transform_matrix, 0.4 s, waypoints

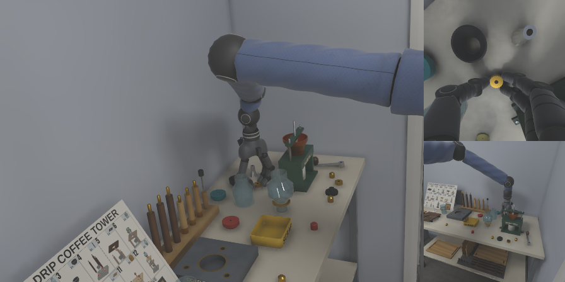R 548 -886 800, -1 0 -100, -85 -52 1, 22, tips 0 -21 174, 15 24 176, -15 23 176. Base. Camera 506 687 1620, 11 -92 -37, -99 -6 -13
matrix: 0.521 -0.854 -0.008 0.548 -0.854 -0.521 0.001 -0.886 -0.005 0.006 -1.000 0.800; gripper: 0.022; thumb: 0.000 -0.021 0.174; index: 0.015 0.024 0.176; middle: -0.015 0.023 0.176
base: 0.000 0.000 0.000

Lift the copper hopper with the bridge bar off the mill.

matrix: 0.521 -0.853 -0.008 0.548 -0.853 -0.521 0.001 -0.886 -0.005 0.007 -1.000 0.843; gripper: 0.057; thumb: 0.000 -0.044 0.177; index: 0.015 0.042 0.178; middle: -0.015 0.042 0.178
base: 0.000 0.000 -0.001
